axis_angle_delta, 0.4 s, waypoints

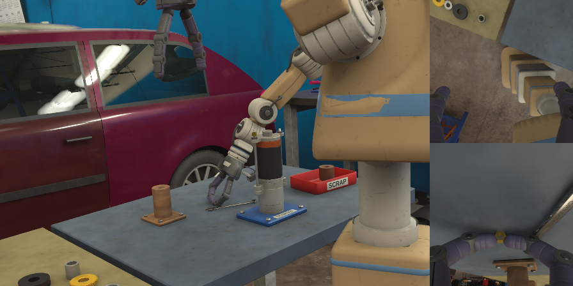R 517 -250 1, 39 41 -83, -72 69 0, 7, tips 0 -13 129, 0 10 130. L 301 239 426, 0 0 -100, 0 -100 0, 126, tips 0 75 146, 0 -74 147. Base. Camera -159 1047 470, 44 -88 -19, -90 -43 -7

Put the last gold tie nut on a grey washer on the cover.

right position: 0.0 0.0 1.3; gripper: 0.0; thumb: 0.0 0.1 0.0; index: 0.0 -0.3 -0.1
left position: 0.0 0.0 0.0; rotation: -0.99 0.13 0.02 0.1
base: 0.0 0.0 0.0
